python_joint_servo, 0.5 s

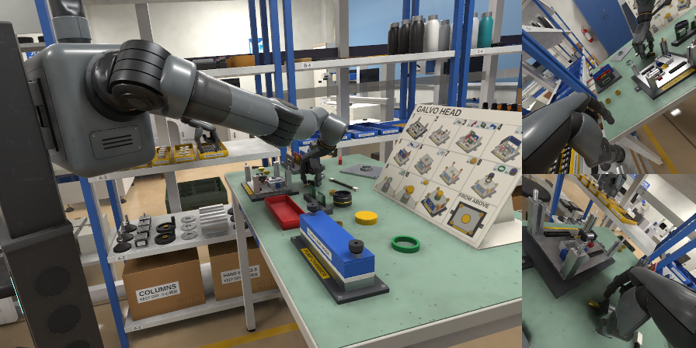R joints 59 28 -48 51 91 -64 -59, 688 -103 24, 0 0 -100, 21 98 0, 24, tips 17 19 124, 26 74 125, 6 44 75, -13 40 67. L joints 27 92 -42 124 70 -39 24, 537 294 132, 0 -1 -100, -90 43 -1, 23, tips 17 -19 124, 26 -73 125, 6 -43 75, -13 -40 67. Torso joints 669. Base. Camera -175 -795 377, 64 71 -28, 72 -69 -8
right.servo_j([1.028, 0.491, -0.836, 0.892, 1.589, -1.123, -1.032])
right.gripper.move(0.024)
right.move_thumb(0.017, 0.019, 0.124)
right.move_index(0.026, 0.074, 0.125)
right.move_middle(0.006, 0.044, 0.075)
right.move_ring(-0.013, 0.040, 0.067)
left.servo_j([0.472, 1.613, -0.733, 2.164, 1.226, -0.677, 0.412])
left.gripper.move(0.023)
left.move_thumb(0.017, -0.019, 0.124)
left.move_index(0.026, -0.073, 0.125)
left.move_middle(0.006, -0.043, 0.075)
left.move_ring(-0.013, -0.040, 0.067)
torso.move(0.669)
base.move(0.000, 0.000, 0.000)

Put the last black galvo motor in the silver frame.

right.servo_j([1.029, 0.490, -0.837, 0.891, 1.589, -1.123, -1.032])
right.gripper.move(0.012)
right.move_thumb(0.017, 0.027, 0.124)
right.move_index(0.025, 0.067, 0.125)
left.move_index(0.026, -0.074, 0.125)
left.move_ring(-0.013, -0.040, 0.066)
